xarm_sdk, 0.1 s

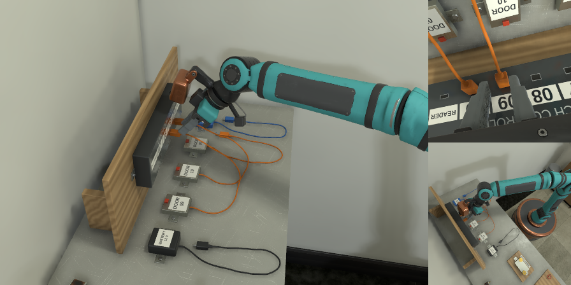R 701 -528 148, 60 -18 -78, 29 96 1, 26. Camera 754 387 849, -11 -76 -64, -99 12 2
arm.set_servo_cartesian([701.5, -527.8, 148.4, 179.5, 38.9, 162.8])
arm.set_gripper_position(198)

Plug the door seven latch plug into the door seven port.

arm.set_servo_cartesian([645.0, -547.8, 157.0, 179.4, 39.3, 162.2])
